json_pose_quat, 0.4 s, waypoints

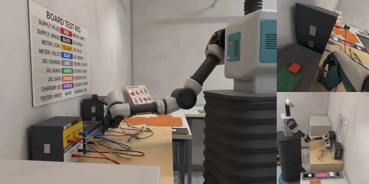R 568 -317 905, 33 -15 -93, -31 -95 4, 2, tips 20 34 107, 19 57 108, 6 45 63, -10 43 56, -22 42 51. Base. Camera 604 843 1198, -18 -98 -8, -98 18 -1
{"arm": {"position": [0.568, -0.317, 0.905], "rotation": [0.047, 0.971, -0.152, 0.178], "gripper": 0.002, "thumb": [0.020, 0.034, 0.107], "index": [0.019, 0.057, 0.108], "middle": [0.006, 0.045, 0.063], "ring": [-0.010, 0.043, 0.056], "little": [-0.022, 0.042, 0.051]}, "base": [0.000, 0.000, 0.000]}

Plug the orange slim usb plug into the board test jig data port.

{"arm": {"position": [0.569, -0.319, 0.905], "rotation": [0.052, 0.965, -0.151, 0.210], "gripper": 0.000, "thumb": [0.023, 0.054, 0.094], "index": [0.023, 0.038, 0.094], "middle": [0.006, 0.044, 0.064], "ring": [-0.011, 0.043, 0.056], "little": [-0.021, 0.041, 0.052]}}
